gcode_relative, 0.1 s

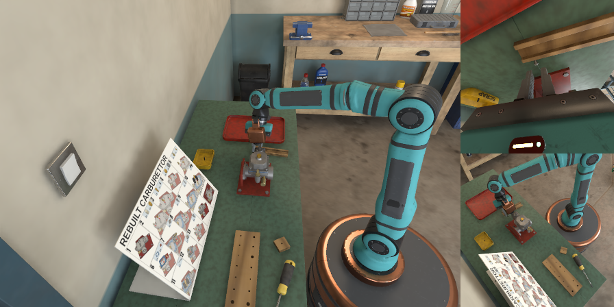R 652 -63 38, -5 38 -93, -99 -13 1, 16. Camera 338 846 871, 33 -67 -66, -91 -41 -4

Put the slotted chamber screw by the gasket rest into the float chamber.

G91 G1 X-0.4 Y0.3 Z-1.2 A2.5 B0.3 C-0.3 S16.0
